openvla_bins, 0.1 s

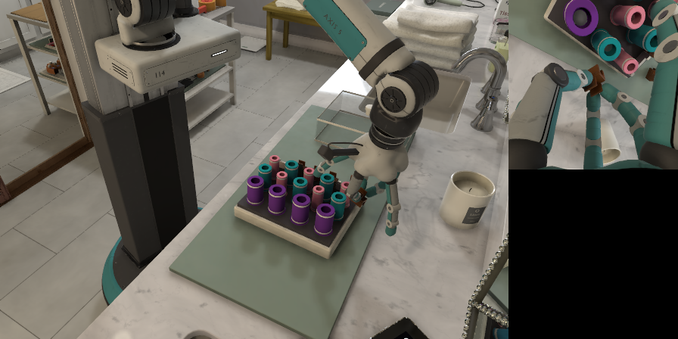R 212 44 792, -7 65 76, 74 -48 47, 15, tips 0 -15 146, 89 -29 145, 10 13 145, -9 12 145, -89 -29 145. Base. Camera 672, 0 -78 -62

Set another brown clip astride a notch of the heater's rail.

128 126 129 125 138 140 0 128 128 128 128 128 128 128 128 128 128 128 128 128 128 128 128 128 128
